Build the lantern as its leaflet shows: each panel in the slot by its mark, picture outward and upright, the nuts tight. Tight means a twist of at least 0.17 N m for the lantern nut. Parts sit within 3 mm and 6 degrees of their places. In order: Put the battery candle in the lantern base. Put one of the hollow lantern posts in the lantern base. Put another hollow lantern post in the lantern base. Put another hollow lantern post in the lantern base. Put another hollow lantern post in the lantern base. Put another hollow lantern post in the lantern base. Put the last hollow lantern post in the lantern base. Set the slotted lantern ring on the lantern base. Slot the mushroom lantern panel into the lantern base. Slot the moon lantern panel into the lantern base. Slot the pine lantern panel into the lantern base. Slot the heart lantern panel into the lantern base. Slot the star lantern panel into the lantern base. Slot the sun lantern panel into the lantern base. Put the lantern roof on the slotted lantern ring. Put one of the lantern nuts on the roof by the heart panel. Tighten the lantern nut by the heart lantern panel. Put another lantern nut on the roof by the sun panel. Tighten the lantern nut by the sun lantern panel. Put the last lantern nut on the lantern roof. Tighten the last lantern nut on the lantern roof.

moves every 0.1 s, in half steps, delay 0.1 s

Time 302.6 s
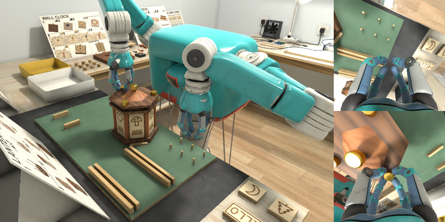C528 R464590455500600500430501572022t500482623i517500622m500517622r482500623e442509519 L521596395500600500594500534017t500515623i515500623m500485623r485500623e586569376

Rm500502500r498500500
R501494502t500499501i502500501m500502501
R501486502t500499501
R500474503500496500500
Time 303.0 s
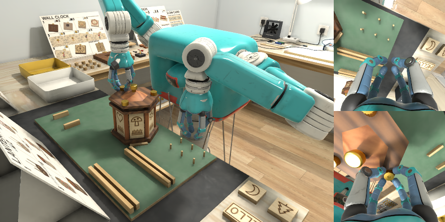C528 R464589455500600500430500572026t500480623i520500623m500520623r480500623e442509519 L521596395500600500594500534017t500515623i515500623m500485623r485500623e586569376

R489448515500476500500t500499500m500501500
R475424527500454500500r499500500
R462406539500436500500
R460400543500428500500e471496562
